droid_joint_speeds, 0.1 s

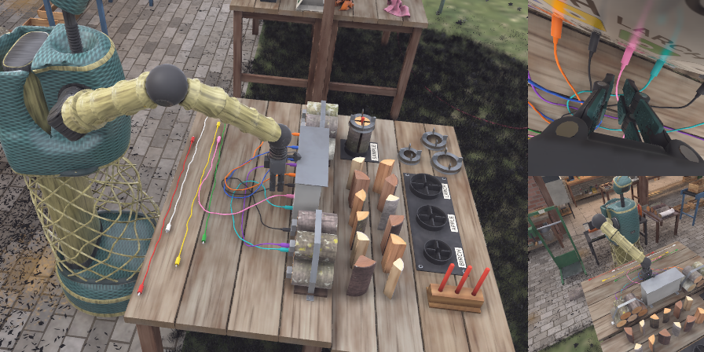R joints 131 25 23 97 -48 -47 34, 791 -251 97, 2 0 -100, -2 -100 0, 18. Torso joints 635. Base. Camera 711 -1627 1405, 2 74 -68, 100 2 5

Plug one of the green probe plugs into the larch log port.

[0.30, 0.13, 0.21, 0.26, -0.04, -0.27, -0.59, 0.84, -0.001, 0.000, 0.000, 0.00]
